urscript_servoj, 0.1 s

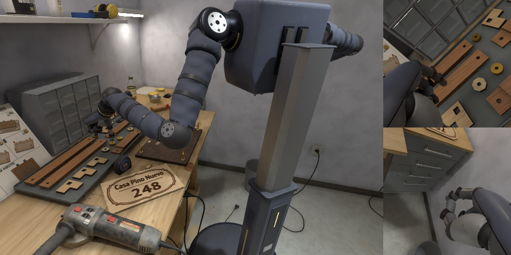R joints 17 84 -50 106 56 -25 25, 450 -427 163, 0 0 -100, 98 20 0, 0, tips 33 78 94, 29 109 122, 5 40 64, -10 38 59, -22 37 54. L joints -30 26 40 111 29 -64 19, 310 565 139, 1 -3 -100, -76 -65 1, 49, tips 15 -3 124, 15 -91 126, 6 -44 74, -10 -40 66, -21 -39 59. Torso joints 940. Base. Camera -555 573 586, 81 -39 -45, -42 -91 4
servoj([0.2947, 1.4611, -0.8698, 1.8414, 0.9820, -0.4373, 0.4445]) # right
rq_move(255) # right
set_thumb([0.033, 0.078, 0.094]) # right
set_index([0.029, 0.109, 0.122]) # right
set_middle([0.005, 0.040, 0.064]) # right
set_ring([-0.010, 0.038, 0.059]) # right
set_little([-0.022, 0.037, 0.054]) # right
servoj([-0.5156, 0.4571, 0.7061, 1.9355, 0.4977, -1.1198, 0.3360]) # left
rq_move(124) # left
set_thumb([0.015, -0.003, 0.124]) # left
set_index([0.015, -0.091, 0.126]) # left
set_middle([0.006, -0.044, 0.074]) # left
set_ring([-0.010, -0.040, 0.066]) # left
set_little([-0.021, -0.039, 0.059]) # left
set_torso([0.940])
set_base([0.000, 0.000, 0.0000])

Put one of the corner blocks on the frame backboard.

servoj([0.2954, 1.4601, -0.8690, 1.8412, 0.9806, -0.4388, 0.4452]) # right
set_thumb([0.033, 0.078, 0.095]) # right
set_little([-0.022, 0.038, 0.055]) # right
servoj([-0.4685, 0.4092, 0.7111, 1.8355, 0.3743, -1.0756, 0.4044]) # left
set_index([0.015, -0.092, 0.125]) # left
set_middle([0.006, -0.043, 0.075]) # left
set_little([-0.021, -0.039, 0.060]) # left
set_base([0.000, 0.000, 0.0005])
